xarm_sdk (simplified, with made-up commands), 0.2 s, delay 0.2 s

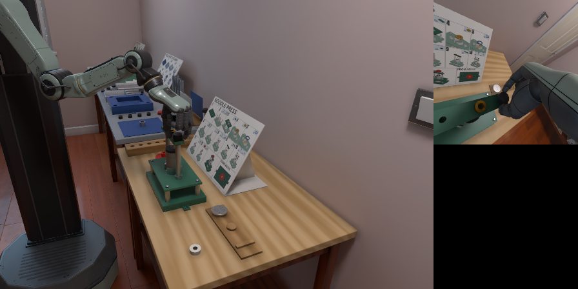R 503 525 1012, 4 -2 -100, 70 72 2, 20, tips 14 29 149, 25 82 150, 8 54 83, -14 51 74. Base. Camera 1431 277 1397, -84 36 -40, 38 93 3
arm.set_servo_cartesian([503.5, 524.6, 1012.2, 179.0, 2.4, 135.8])
arm.set_gripper_position(145)
arm.move_thumb(13.6, 29.5, 149.2)
arm.move_index(25.1, 82.1, 150.4)
arm.move_middle(8.4, 54.3, 83.4)
arm.move_ring(-14.2, 50.9, 74.4)
base.move(0.0, 0.0, 0.0)

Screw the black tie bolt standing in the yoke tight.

arm.set_servo_cartesian([503.8, 524.3, 1012.1, 179.0, 2.4, 135.7])
arm.set_gripper_position(0)
arm.move_thumb(4.0, 46.1, 148.4)
arm.move_index(35.8, 65.7, 148.4)
arm.move_middle(8.3, 54.2, 83.5)
arm.move_ring(-14.2, 50.9, 74.0)
